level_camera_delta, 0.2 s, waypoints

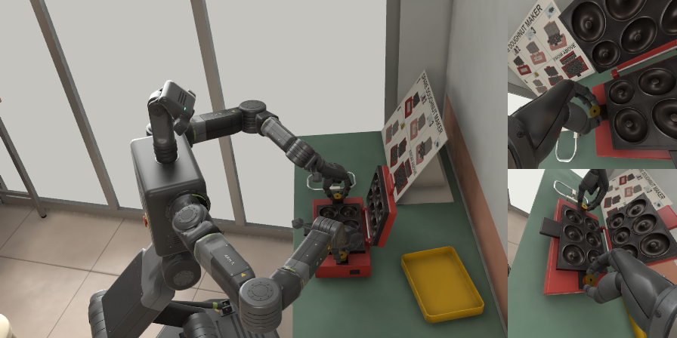R 96 1285 1163, 0 100 -1, 52 1 85, 19, tips 16 30 124, 23 64 125, 6 64 125, -10 43 56, -22 42 51. L 112 1284 1419, 1 100 -1, -97 0 -23, 19, tips 16 -30 124, 24 -64 125, 6 -64 125, -10 -42 56, -22 -42 51. Base. Camera 1372, -8 62 78, 99 12 0

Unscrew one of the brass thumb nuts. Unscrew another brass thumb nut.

R500500501501457500485t502520493i499490497m500491496r500500500l501499500 L500501502501457500485t501480493i498511496m499509496r500500500l501500500 B500500500
